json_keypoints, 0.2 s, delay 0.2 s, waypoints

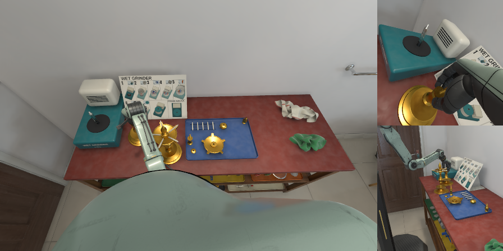R 711 57 149, 0 0 -100, 97 26 0, 25, tips 19 33 149, 30 77 150, 8 78 150, -14 52 68. Base. Head -23 57. Camera 95 -28 939, 50 -22 -84, -40 -92 0
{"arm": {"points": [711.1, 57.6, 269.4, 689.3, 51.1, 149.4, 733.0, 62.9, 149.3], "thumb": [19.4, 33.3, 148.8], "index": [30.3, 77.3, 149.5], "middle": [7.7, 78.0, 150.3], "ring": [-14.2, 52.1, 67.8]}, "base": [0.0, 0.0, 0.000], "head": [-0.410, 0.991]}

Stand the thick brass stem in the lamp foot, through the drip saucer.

{"arm": {"points": [710.4, 55.5, 268.6, 696.1, 51.4, 148.5, 725.4, 59.2, 148.6], "thumb": [20.6, 44.1, 146.1], "index": [30.5, 72.4, 149.1], "middle": [7.5, 71.4, 148.0], "ring": [-13.8, 51.2, 68.1]}}
